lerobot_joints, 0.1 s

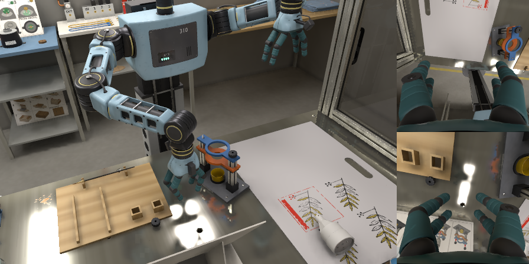R joints 80 33 -86 68 -97 85 121, 579 -210 120, 0 0 -100, -8 100 0, 45, tips 19 -30 131, 19 31 131, -19 30 131, -19 -30 131. L joints 110 42 -79 86 -75 115 -42, 481 215 406, 0 0 -100, 0 -100 0, 112, tips 19 66 131, 19 -66 131, -19 -66 131, -19 66 131. Torso joints 722. Base. Camera 1202 -488 794, -73 38 -57, 49 87 -4
{"right_j1.pos": 80.0, "right_j2.pos": 33.0, "right_j3.pos": -85.9, "right_j4.pos": 68.3, "right_j5.pos": -97.4, "right_j6.pos": 85.5, "right_j7.pos": 120.7, "right_grip.pos": 40, "right_thumb_x.pos": 18.6, "right_thumb_y.pos": -30.3, "right_thumb_z.pos": 130.8, "right_index_x.pos": 18.6, "right_index_y.pos": 30.7, "right_index_z.pos": 130.7, "right_middle_x.pos": -18.6, "right_middle_y.pos": 29.8, "right_middle_z.pos": 131.2, "right_ring_x.pos": -18.6, "right_ring_y.pos": -29.8, "right_ring_z.pos": 131.0, "left_j1.pos": 110.4, "left_j2.pos": 42.2, "left_j3.pos": -79.0, "left_j4.pos": 85.7, "left_j5.pos": -75.5, "left_j6.pos": 115.2, "left_j7.pos": -41.8, "left_grip.pos": 100, "left_thumb_x.pos": 18.6, "left_thumb_y.pos": 66.1, "left_thumb_z.pos": 131.0, "left_index_x.pos": 18.6, "left_index_y.pos": -66.1, "left_index_z.pos": 131.0, "left_middle_x.pos": -18.6, "left_middle_y.pos": -66.1, "left_middle_z.pos": 131.0, "left_ring_x.pos": -18.6, "left_ring_y.pos": 66.1, "left_ring_z.pos": 131.0, "t1.pos": 721.5, "forward.pos": 0.0, "left.pos": 0.0, "turn_left.pos": 0.0}

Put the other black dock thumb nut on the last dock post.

{"right_j1.pos": 76.2, "right_j2.pos": 38.6, "right_j3.pos": -86.2, "right_j4.pos": 66.0, "right_j5.pos": -98.0, "right_j6.pos": 81.1, "right_j7.pos": 120.6, "right_grip.pos": 40, "right_thumb_x.pos": 18.7, "right_thumb_y.pos": -30.1, "right_thumb_z.pos": 130.8, "right_index_x.pos": 18.6, "right_index_y.pos": 31.0, "right_index_z.pos": 130.6, "right_middle_x.pos": -18.6, "right_middle_y.pos": 29.5, "right_middle_z.pos": 131.0, "right_ring_x.pos": -18.6, "right_ring_y.pos": -29.4, "right_ring_z.pos": 130.9, "left_j1.pos": 110.4, "left_j2.pos": 42.2, "left_j3.pos": -79.0, "left_j4.pos": 85.7, "left_j5.pos": -75.5, "left_j6.pos": 115.2, "left_j7.pos": -41.8, "left_grip.pos": 100, "left_thumb_x.pos": 18.6, "left_thumb_y.pos": 66.1, "left_thumb_z.pos": 131.0, "left_index_x.pos": 18.6, "left_index_y.pos": -66.1, "left_index_z.pos": 131.0, "left_middle_x.pos": -18.6, "left_middle_y.pos": -66.1, "left_middle_z.pos": 131.0, "left_ring_x.pos": -18.6, "left_ring_y.pos": 66.1, "left_ring_z.pos": 131.0, "t1.pos": 721.5, "forward.pos": 0.1, "left.pos": -0.1, "turn_left.pos": 0.0}
